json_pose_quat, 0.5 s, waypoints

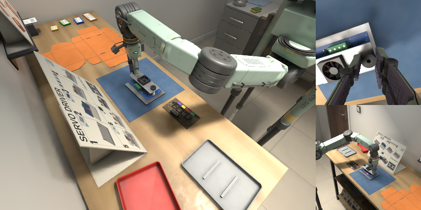R 598 -434 83, 0 0 -100, -25 -97 0, 24. Base. Camera 870 101 564, -38 -50 -78, -80 60 1
{"arm": {"position": [0.598, -0.434, 0.083], "rotation": [0.000, -0.992, 0.124, 0.000], "gripper": 0.024}, "base": [0.000, 0.000, 0.000]}

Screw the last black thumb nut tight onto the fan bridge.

{"arm": {"position": [0.599, -0.435, 0.083], "rotation": [0.001, -0.782, 0.623, 0.001], "gripper": 0.020}}
